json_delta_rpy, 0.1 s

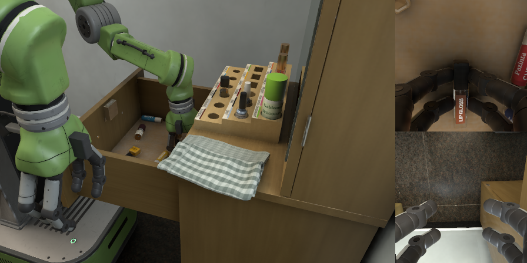R 451 -363 207, 0 0 -100, 0 100 0, 50, tips 18 -33 147, 18 33 147, -18 33 147, -18 -33 147. L 506 16 16, 13 1 -99, 99 6 13, 11, tips 19 13 146, 18 -14 146, -18 -14 146, -18 14 146. Base. Camera 725 -613 564, -24 78 -57, 95 30 1

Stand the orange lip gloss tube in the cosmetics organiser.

{"left": {"position": {"x": -0.7, "y": -0.2, "z": 0.7}, "grip": 0.00}}
